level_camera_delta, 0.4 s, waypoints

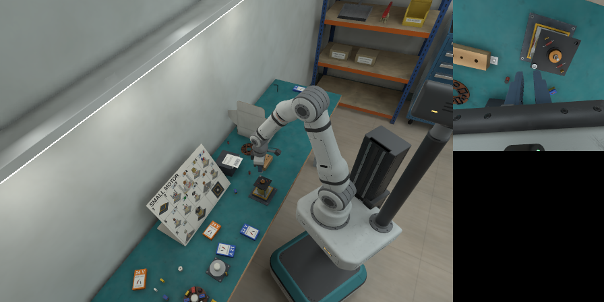R 54 1114 873, 0 100 0, -23 0 -97, 15. Base. Camera 1273, -8 74 67, 99 11 0

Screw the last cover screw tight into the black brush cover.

R515501545500443500504 B500500500
